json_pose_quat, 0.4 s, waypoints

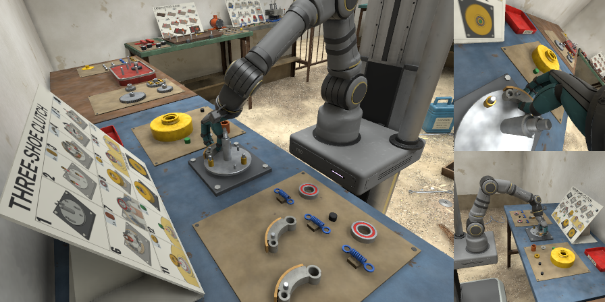R 483 -48 44, 5 6 -100, 20 -98 -4, 17, tips 13 25 104, 20 54 105, 5 54 106. Base. Camera 731 495 405, -39 -75 -54, -86 51 -8
{"arm": {"position": [0.483, -0.048, 0.044], "rotation": [0.025, -0.994, -0.100, -0.027], "gripper": 0.017, "thumb": [0.013, 0.025, 0.104], "index": [0.020, 0.054, 0.105], "middle": [0.005, 0.054, 0.106]}, "base": [0.000, 0.000, 0.000]}

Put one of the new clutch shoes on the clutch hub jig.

{"arm": {"position": [0.483, -0.048, 0.042], "gripper": 0.002, "thumb": [0.013, 0.036, 0.101], "index": [0.019, 0.049, 0.104], "middle": [0.005, 0.047, 0.103]}}
